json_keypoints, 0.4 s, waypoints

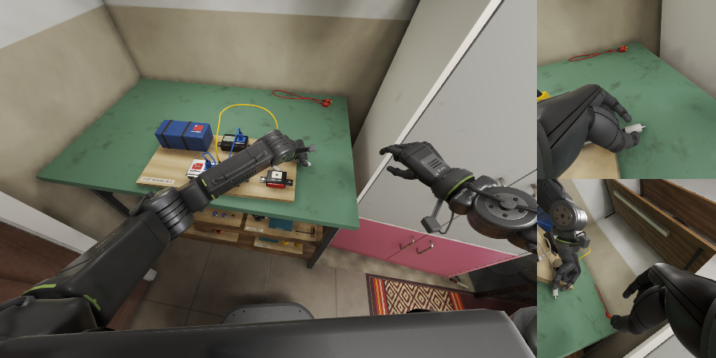R 428 -299 180, 69 11 -72, 60 46 65, 19, tips 13 18 104, 13 61 106, 5 37 62, -8 33 55, -18 33 50. L 572 -152 28, -7 -49 -87, -99 13 0, 9, tips 13 -24 104, 13 -54 104, 5 -37 62, -8 -34 55, -18 -33 50. Base. Head -3 53. Camera 127 -6 532, 60 -3 -80, -5 -100 0
{"right": {"points": [345.8, -311.8, 265.8, 416.8, -307.9, 167.2, 440.1, -290.1, 192.2], "thumb": [12.7, 17.8, 104.3], "index": [12.7, 61.1, 105.5], "middle": [5.5, 36.8, 62.4], "ring": [-8.0, 33.5, 55.1], "little": [-17.7, 32.9, 50.0]}, "left": {"points": [579.8, -93.1, 132.4, 557.6, -150.5, 28.4, 586.0, -154.3, 28.4], "thumb": [13.0, -24.4, 103.8], "index": [13.3, -54.4, 104.3], "middle": [5.4, -36.9, 61.6], "ring": [-8.4, -33.8, 54.9], "little": [-18.1, -32.9, 49.6]}, "base": [0.0, 0.0, 0.000], "head": [-0.049, 0.928]}

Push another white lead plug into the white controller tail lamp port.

{"right": {"points": [345.5, -311.7, 266.0, 416.5, -307.8, 167.4, 439.8, -290.0, 192.4], "thumb": [12.6, 17.1, 105.1], "index": [13.4, 61.8, 105.5], "middle": [5.5, 36.9, 61.9], "ring": [-8.1, 33.6, 54.7], "little": [-17.6, 32.9, 50.1]}, "left": {"points": [581.8, -92.1, 120.1, 559.2, -148.1, 15.3, 588.7, -152.1, 15.3], "thumb": [13.0, -21.1, 104.6], "index": [12.5, -57.0, 105.6], "middle": [4.9, -36.9, 62.9], "ring": [-8.5, -33.9, 55.8], "little": [-17.9, -33.5, 49.9]}, "base": [0.0, -0.1, 0.000], "head": [-0.046, 0.928]}
